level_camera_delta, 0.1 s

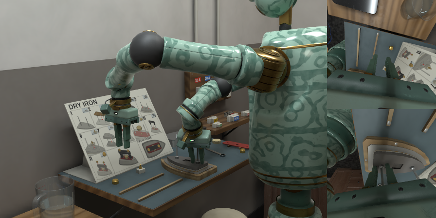R 110 473 1353, 14 92 35, -94 1 33, 23. L -142 373 1242, 1 100 0, -76 1 65, 24. Base. Camera 525, -1 21 98, 100 3 0

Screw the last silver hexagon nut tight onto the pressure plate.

R501500500499443500501 L500500500500500500500 B500500500
